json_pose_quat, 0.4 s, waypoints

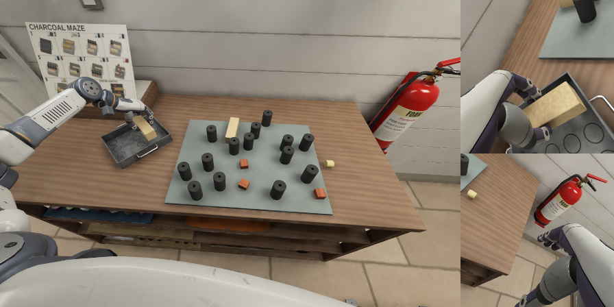R 360 -516 262, 0 0 -100, 100 0 0, 96, tips 15 -12 123, 21 106 124, 4 106 125, -13 107 122, -28 104 102. L 586 475 86, 0 0 -100, -81 59 0, 34, tips 15 -21 124, 24 -70 126, 6 -70 125, -10 -42 56, -22 -41 51. Base. Head 12 52. Camera 124 16 600, 60 13 -79, 21 -98 0
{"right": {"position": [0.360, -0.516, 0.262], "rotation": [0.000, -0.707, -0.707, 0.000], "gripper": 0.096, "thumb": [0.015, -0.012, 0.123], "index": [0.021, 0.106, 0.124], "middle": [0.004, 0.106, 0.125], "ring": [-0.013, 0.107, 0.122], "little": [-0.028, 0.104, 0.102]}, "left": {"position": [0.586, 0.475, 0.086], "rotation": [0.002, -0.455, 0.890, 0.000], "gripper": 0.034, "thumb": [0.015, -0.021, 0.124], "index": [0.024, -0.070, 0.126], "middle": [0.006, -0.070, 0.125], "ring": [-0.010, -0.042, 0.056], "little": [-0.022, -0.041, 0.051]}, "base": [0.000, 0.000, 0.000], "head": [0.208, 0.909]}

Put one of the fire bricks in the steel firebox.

{"left": {"position": [0.586, 0.472, 0.051], "rotation": [0.003, -0.459, 0.888, 0.004], "gripper": 0.019, "thumb": [0.017, -0.050, 0.115], "index": [0.022, -0.054, 0.122], "middle": [0.006, -0.055, 0.120], "ring": [-0.011, -0.043, 0.056], "little": [-0.021, -0.041, 0.051]}}
